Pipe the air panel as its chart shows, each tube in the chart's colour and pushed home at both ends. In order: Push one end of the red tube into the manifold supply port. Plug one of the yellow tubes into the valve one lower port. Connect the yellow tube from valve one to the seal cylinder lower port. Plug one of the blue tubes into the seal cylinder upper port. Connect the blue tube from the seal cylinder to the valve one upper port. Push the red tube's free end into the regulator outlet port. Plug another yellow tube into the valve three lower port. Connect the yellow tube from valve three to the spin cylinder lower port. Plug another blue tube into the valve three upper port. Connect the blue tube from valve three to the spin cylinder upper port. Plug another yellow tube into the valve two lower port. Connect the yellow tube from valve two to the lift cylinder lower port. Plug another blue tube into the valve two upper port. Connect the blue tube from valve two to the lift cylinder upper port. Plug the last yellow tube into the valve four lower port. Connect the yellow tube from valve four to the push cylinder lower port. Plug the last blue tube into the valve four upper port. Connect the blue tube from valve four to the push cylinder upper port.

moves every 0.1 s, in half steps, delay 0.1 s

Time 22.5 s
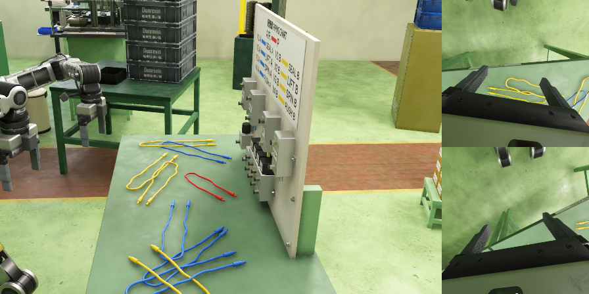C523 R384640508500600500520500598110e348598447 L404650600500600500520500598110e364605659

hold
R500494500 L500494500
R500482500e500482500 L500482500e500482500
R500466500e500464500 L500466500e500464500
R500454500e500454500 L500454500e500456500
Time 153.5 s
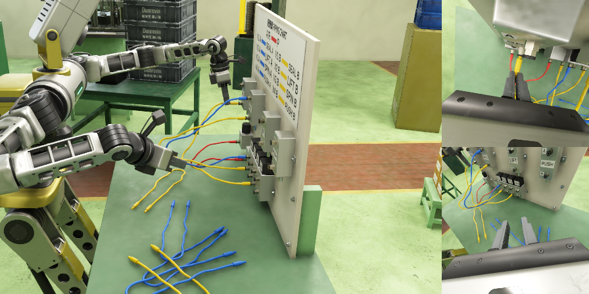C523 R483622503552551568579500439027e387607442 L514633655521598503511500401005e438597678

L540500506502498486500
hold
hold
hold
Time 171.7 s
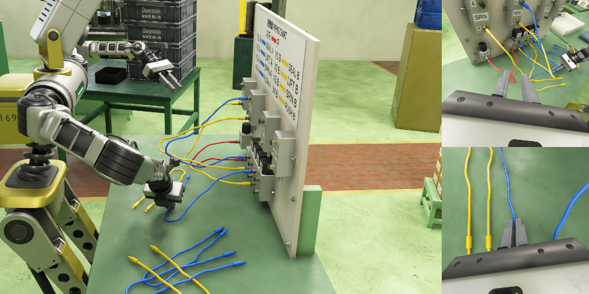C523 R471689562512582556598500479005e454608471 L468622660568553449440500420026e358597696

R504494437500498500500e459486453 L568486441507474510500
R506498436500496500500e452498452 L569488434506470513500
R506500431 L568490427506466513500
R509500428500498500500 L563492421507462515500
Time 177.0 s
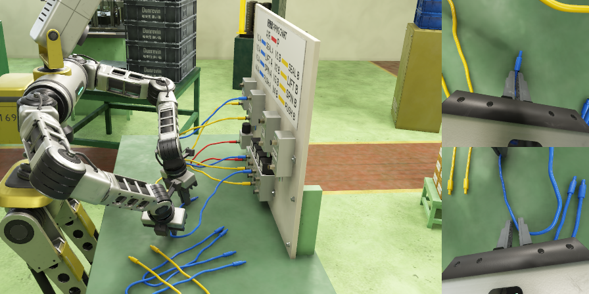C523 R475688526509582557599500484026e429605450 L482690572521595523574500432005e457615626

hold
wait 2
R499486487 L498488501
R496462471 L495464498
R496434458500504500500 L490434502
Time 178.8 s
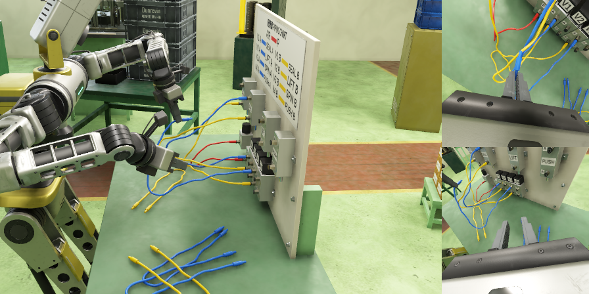C523 R483622503552552568579500439027e388605442 L473630605527595515550500413005e446584665

L522450602500526500500
R500502500 L534460603500526500500
L546468602500524500500
L556476600502524499500
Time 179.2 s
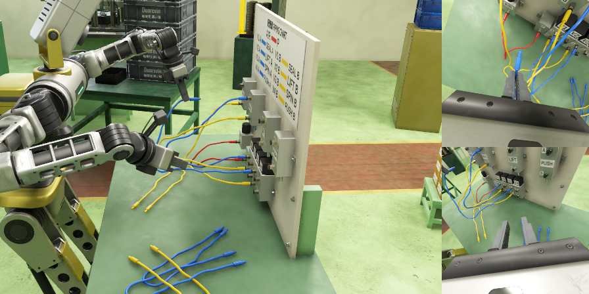C523 R483622503552552568579500439027e387606442 L480620627529595510532500405005e431584682

L562484597502524499500
L566488589502522499500
L570490576502518499500
L567492555502512499500
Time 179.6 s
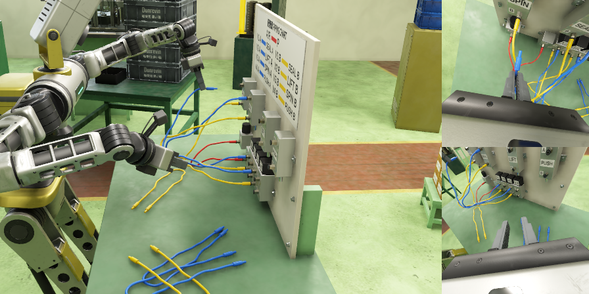C523 R483622503552552568579500439027e387606442 L494616648530595505517500401005e424587688

L562494531502506499500
L543496513
L519500503
hold
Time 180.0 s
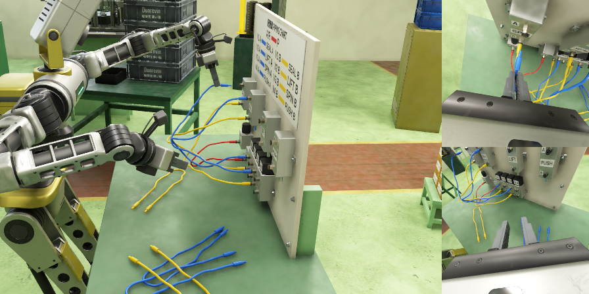C523 R484622502552552568579500439027e387606442 L505615654531595504513500401005e428587685

L500500500
hold
hold
hold
hold
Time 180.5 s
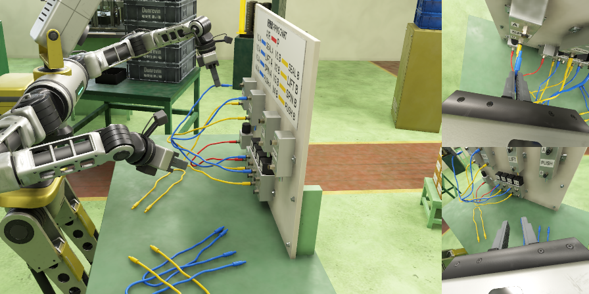C523 R483622502552552568579500439027e387606442 L505616654531595504513500401005e429587685

L519498503500502500500
L537498503e519492483
L537500503500502500500e519492483
L525498502e512496488
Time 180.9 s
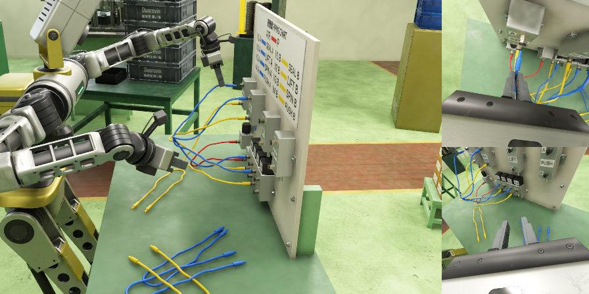C523 R484622503552552568579500439027e387606442 L510615654531595504512500401005e431586683

L517498503e508496490
L515498504501500497500
L512498501
hold
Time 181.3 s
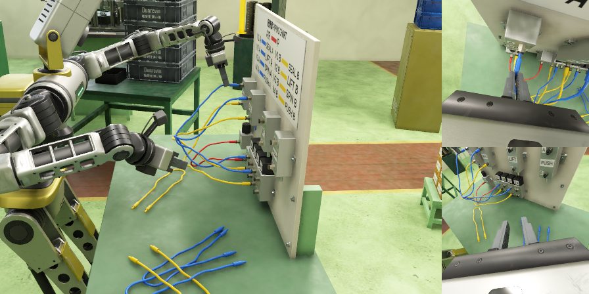C523 R483622502552552568579500439027e387606442 L513615655531595504511501401005e433585680

L507500501
hold
hold
hold
hold
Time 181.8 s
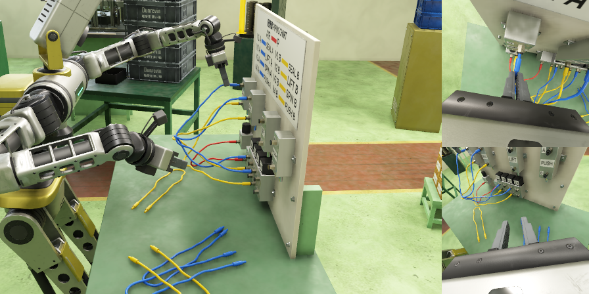C523 R483622502552552568579500439027e387606442 L513615655531595504511501401005e433585680

L514500502500498496500
L524500505499498494500
L534500507500500491500
L538500507
L541500508501498488500
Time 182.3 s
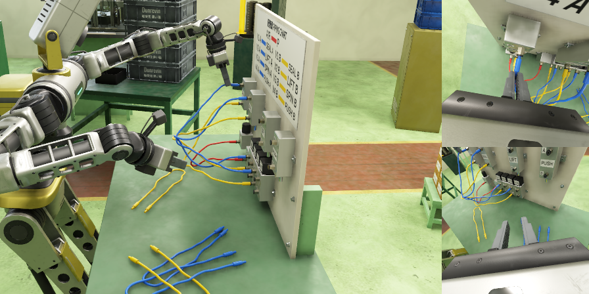C523 R483622502552551568579500439027e387606442 L514615655531595504511500401005e434585679

L543500507
L541502508
hold
hold
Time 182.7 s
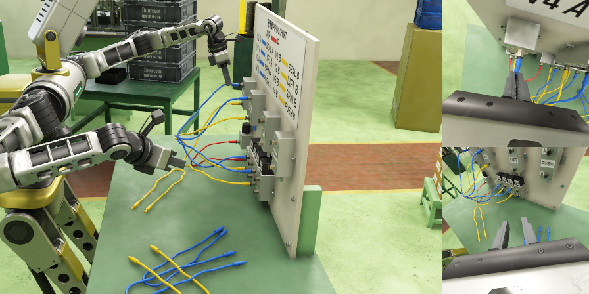C523 R482622502552551568579500439027e387606442 L515615655530595504511500401005e436585678

L536500506
L523502503500500491500
L512502501500500496500
L499502498499500498500
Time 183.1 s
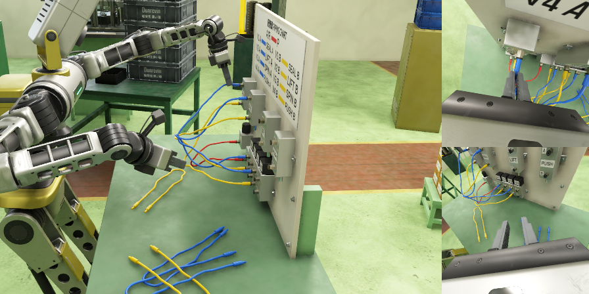C523 R483622502552551568579500439027e387606442 L515615655531595504511500401005e436585678

L490502498500500500500
L492502497
hold
L499500498
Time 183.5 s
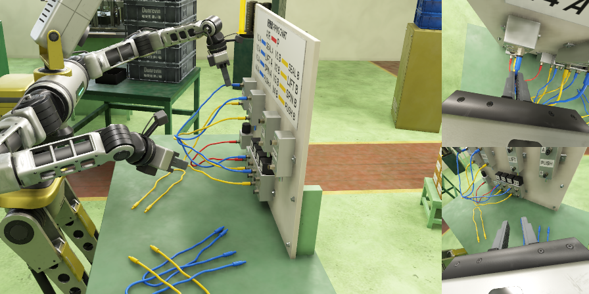C523 R484622502552552568579500439027e387606442 L514615655531595504511501401005e434585680

L504500498498500501500
hold
L502500499
hold
